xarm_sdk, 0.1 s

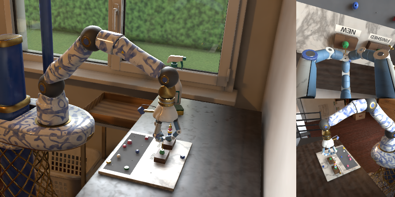R 602 -74 95, 0 0 -100, 23 97 0, 14, tips 0 -15 132, 13 7 132, -13 8 132. Base. Camera 912 -1183 731, -30 88 -38, 94 35 6
arm.set_servo_cartesian([602.3, -73.6, 94.7, 180.0, 0.1, 166.4])
arm.set_gripper_position(81)
arm.move_thumb(0.0, -14.9, 131.9)
arm.move_index(12.8, 7.4, 131.7)
arm.move_middle(-12.6, 7.5, 131.9)
base.move(0.0, 0.0, 0.0)

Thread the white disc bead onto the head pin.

arm.set_servo_cartesian([602.3, -73.6, 77.8, 180.0, 0.0, 166.4])
arm.set_gripper_position(0)
arm.move_thumb(0.0, -12.1, 130.4)
arm.move_index(9.5, 5.7, 129.3)
arm.move_middle(-9.4, 5.8, 129.5)
base.move(0.1, 0.0, 0.0)
